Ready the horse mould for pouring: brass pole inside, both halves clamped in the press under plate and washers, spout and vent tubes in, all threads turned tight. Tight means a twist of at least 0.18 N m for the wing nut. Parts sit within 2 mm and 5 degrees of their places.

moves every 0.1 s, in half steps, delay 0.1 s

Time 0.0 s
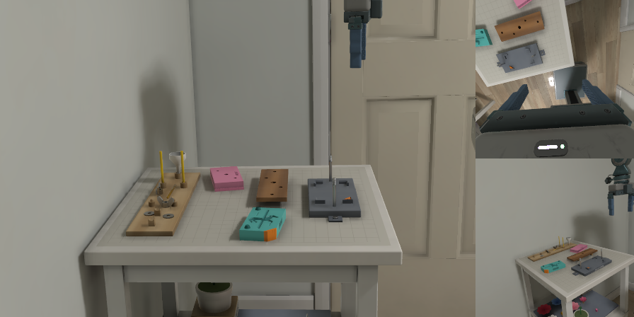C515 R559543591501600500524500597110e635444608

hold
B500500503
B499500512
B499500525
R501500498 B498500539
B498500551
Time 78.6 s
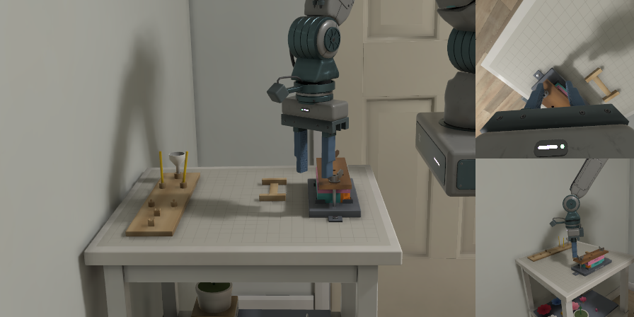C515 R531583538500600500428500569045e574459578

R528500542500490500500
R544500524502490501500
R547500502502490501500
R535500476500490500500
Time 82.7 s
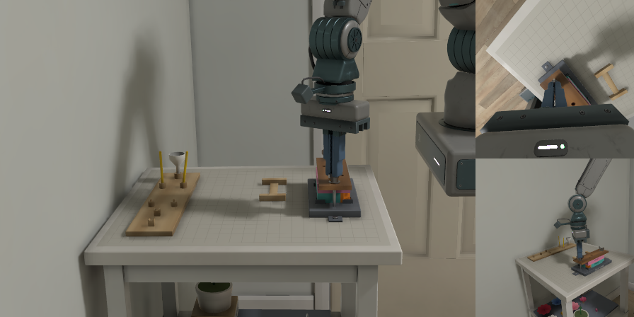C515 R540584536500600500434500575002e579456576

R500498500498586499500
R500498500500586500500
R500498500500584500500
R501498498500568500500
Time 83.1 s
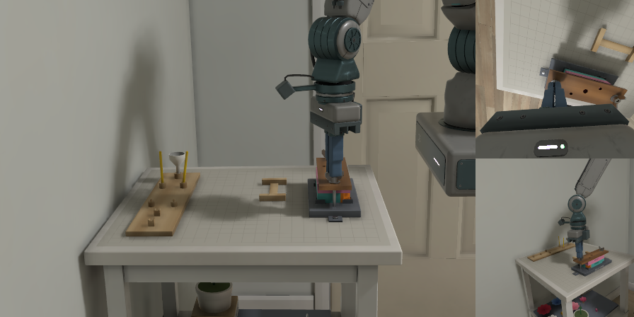C515 R540584537500600500481500598002e582456573

R501498498498548499500
R501498498498526499500
hold
hold
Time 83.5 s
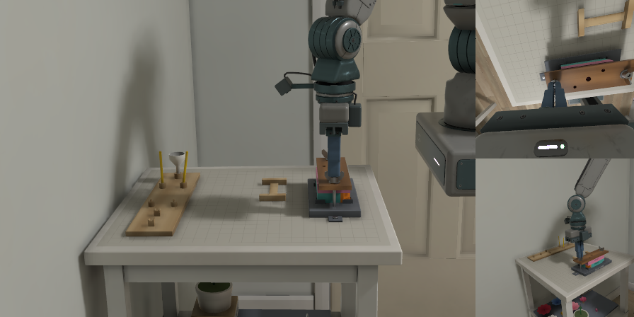C515 R540584537500600500516500599002e584456571

R501498498500502500522
hold
hold
hold
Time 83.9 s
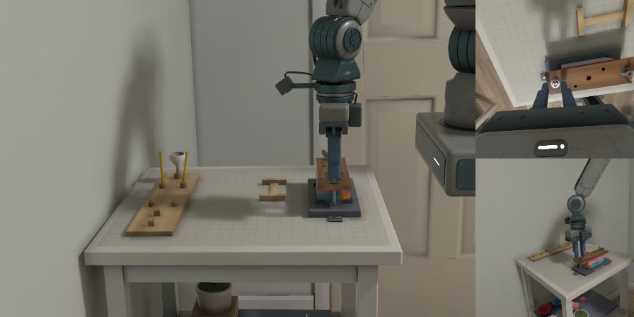C515 R540583536500600500517500599024e584456570

hold
hold
R501488503
R500476507
R502468536
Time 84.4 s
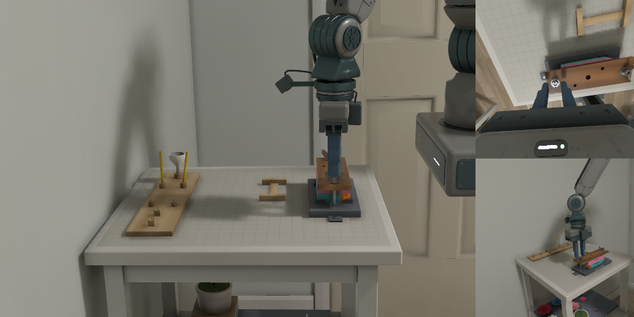C515 R540581537500600500517500599024e585455572

R506470569
R508476600500502500500
R511486616
R510498617500502500500
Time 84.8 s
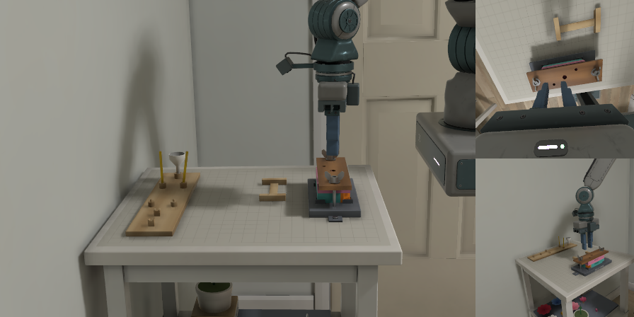C515 R541576552500600500518500598024e589451579

R509508607500502500500
R506524580
R504534553
R501536526
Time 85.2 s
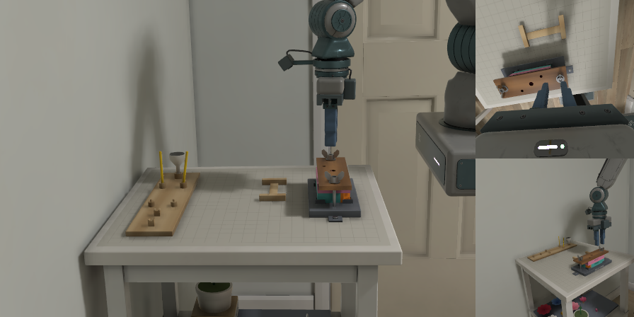C515 R543579571500600499519501598024e592448588

R499526509
R502514501
hold
hold
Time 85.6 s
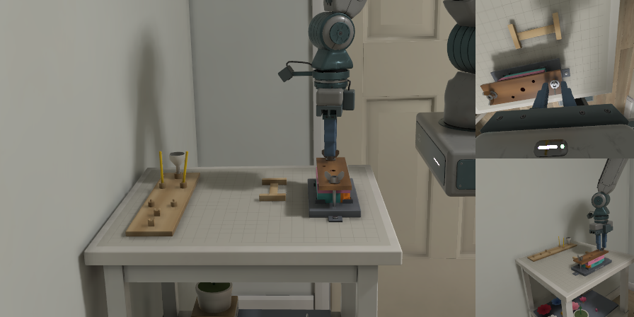C515 R543584573500600500519500598024e587450588

hold
R500500500500500500476
hold
hold
hold
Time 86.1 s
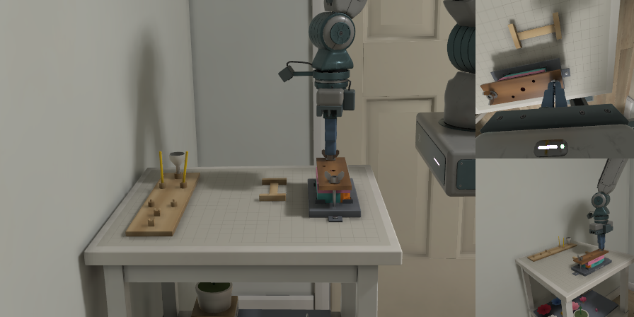C515 R543584573500600500519500598002e587450588

R500500500500504500500
R500500500500512500500
R500500500500522500500
R500500500500518500500
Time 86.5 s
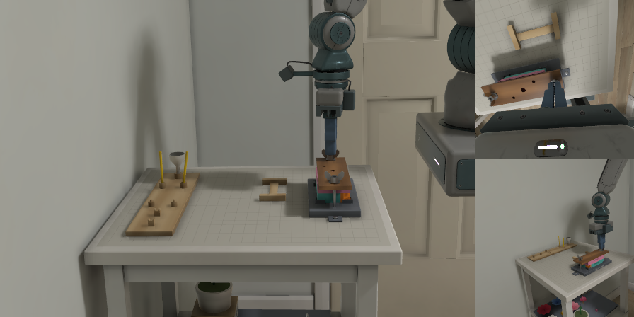C515 R543584573500600500523500597002e587450588

hold
R500500500500504500500
hold
hold
R500500500500502500522
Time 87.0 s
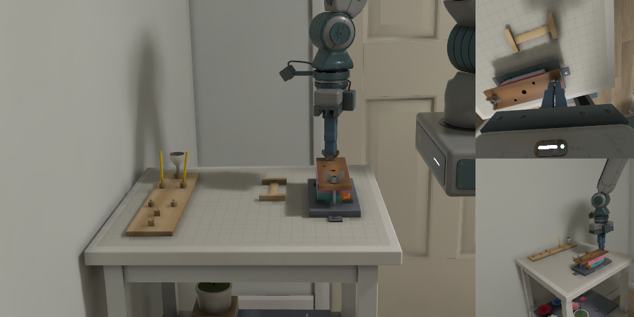C515 R543584573500600500528500596002e587450587

hold
hold
hold
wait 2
R496484502
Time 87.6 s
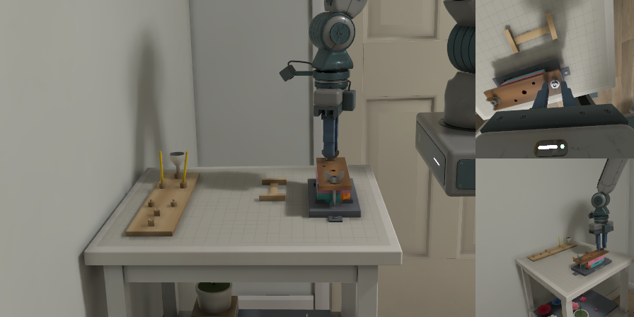C515 R543584573500600500529500596024e587450587

R488472505
R451468513
R412476520500500500522
R382484528
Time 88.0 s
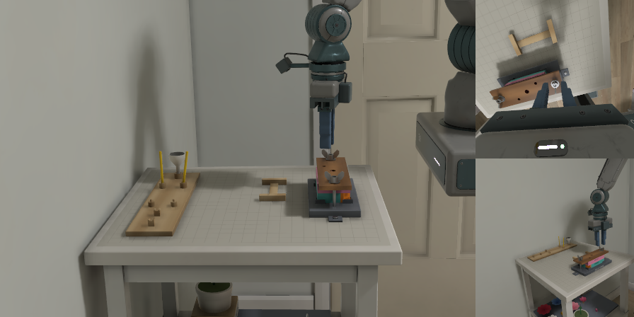C515 R539579574500600500529500596024e589449588

R371486531
R367488533
R365492532
R366496530
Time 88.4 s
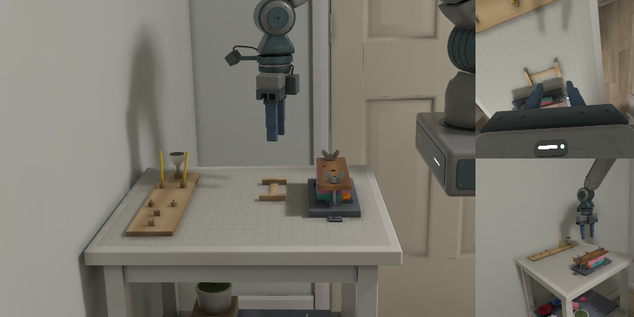C515 R513576580500600500529500596046e575456590

R366498530
R368502531
R373508530
R394512523
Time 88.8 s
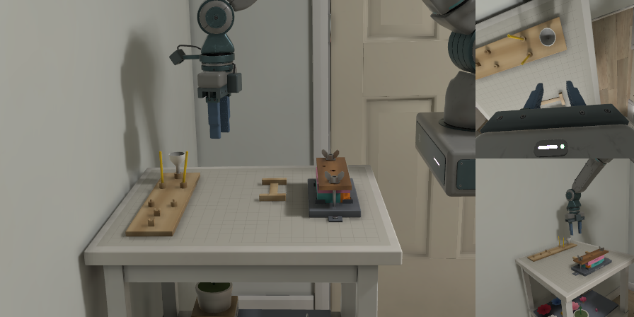C515 R486576587500600500529500596046e559468592

R417516518
R447518511
R470518508
R487510502
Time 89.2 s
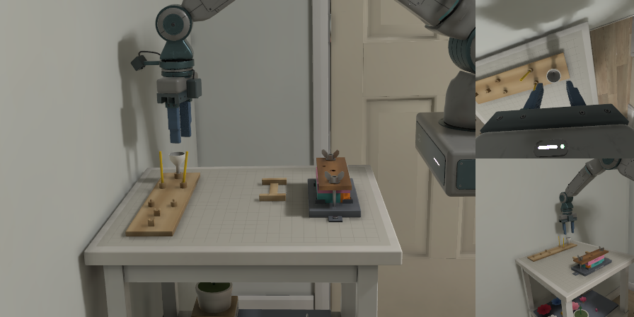C515 R467580591500600500529500596046e546483594

hold
R501500498
hold
R500502500
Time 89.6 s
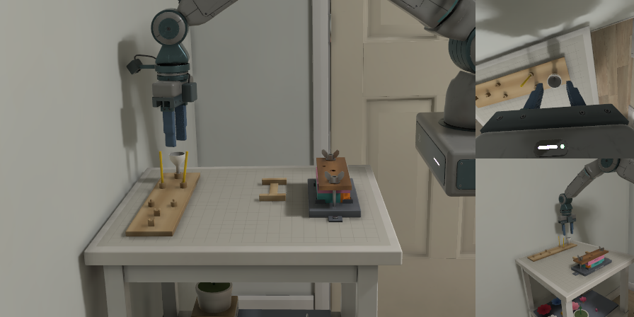C515 R466581591500600500529500596046e545483594

R500510500
R500522500
R501532498
R500536500
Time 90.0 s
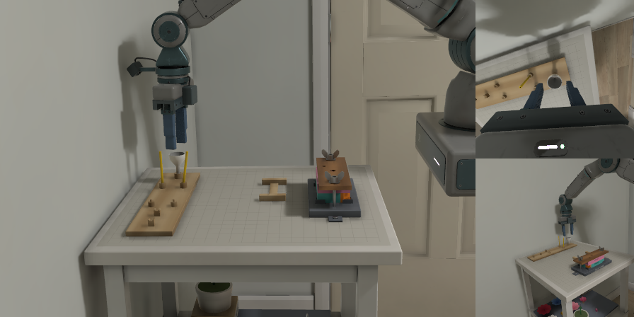C515 R466583591500600500529500596046e545484594

R500530500
R500520500
R498508499
R500502500
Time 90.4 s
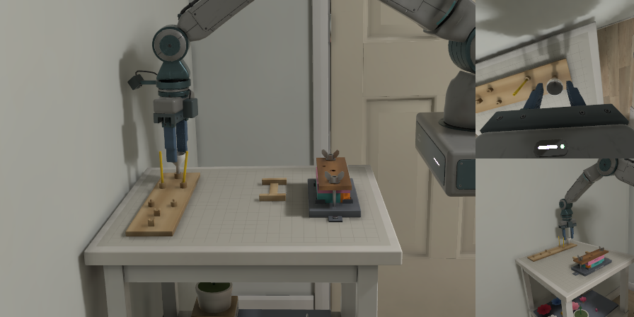C515 R466589591500600500529500596046e543487593

R500500500
R500500500500500500485
R500500500
hold
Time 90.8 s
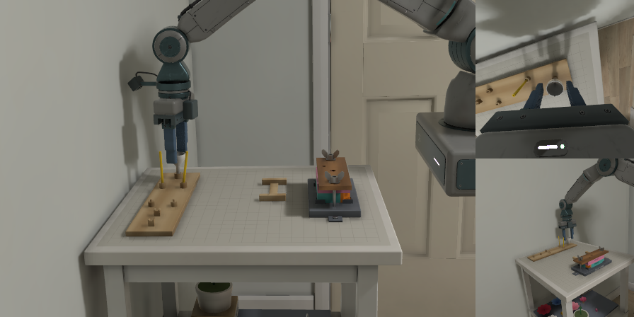C515 R466590591500600500529500596038e543487593

hold
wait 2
R500486500
R505472499
R532460484
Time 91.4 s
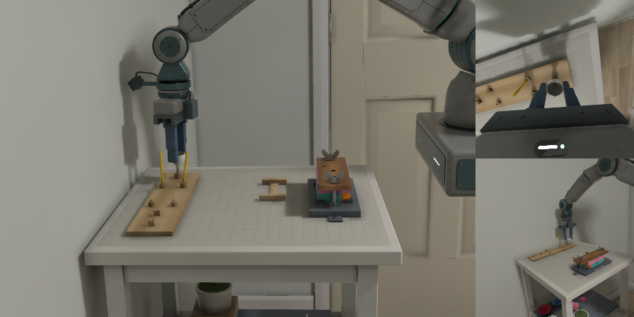C515 R466589591500600500529500596033e543487593

R567460470
R595464454
R609470448
R616474445
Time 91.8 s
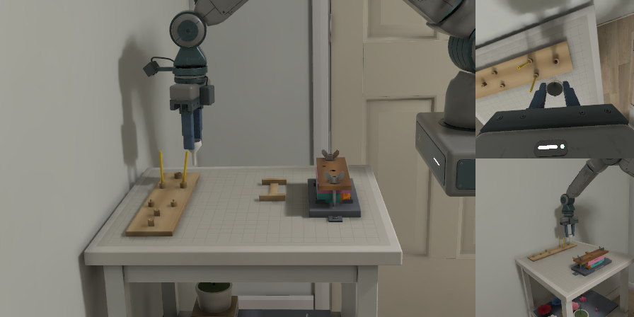C515 R478581586499600500529500596033e552475591

R617474444
R617478444
R617480444
R617482444
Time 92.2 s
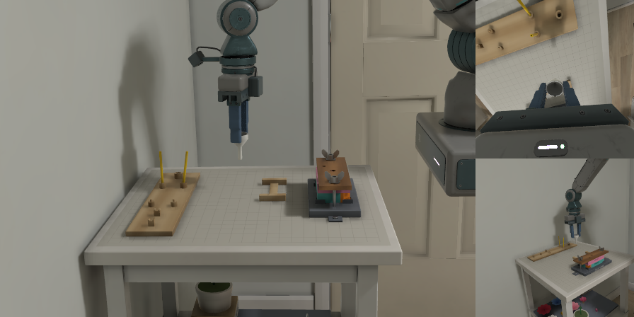C515 R502576574499600500529500596033e569460586

R617484444
R614490444
R608494447
R591502456
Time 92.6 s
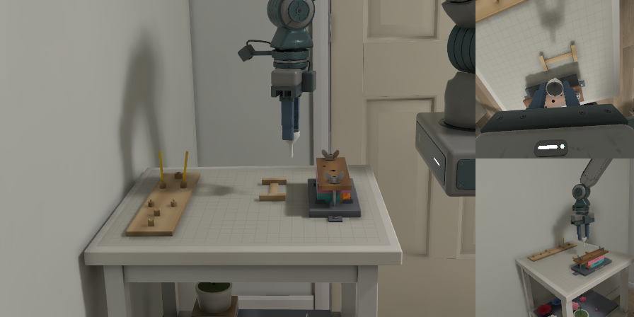C515 R526573562499600500529500596033e585452584

R570510467
R542518480
R519520491
hold
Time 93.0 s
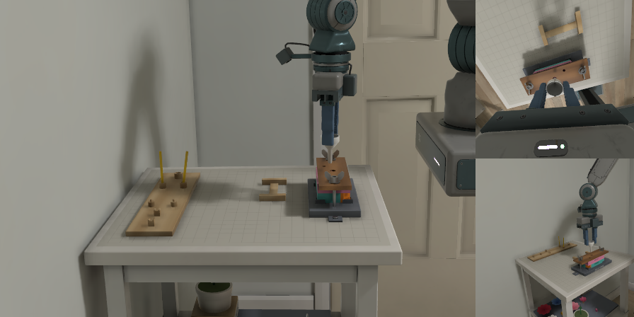C515 R541574555499600500529500596033e593449583

hold
R500500500
hold
hold
R501502503
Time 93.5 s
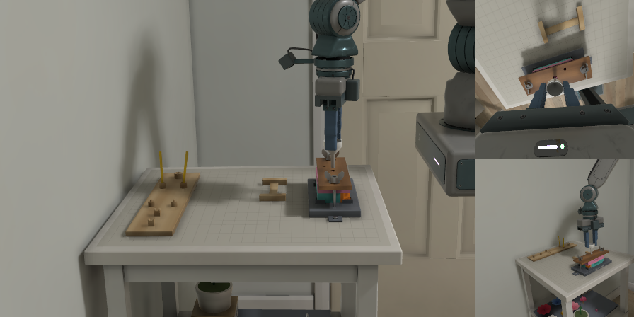C515 R541576555500600500529500596033e592449582

R501504503
R501508503
R500510500
R500512500
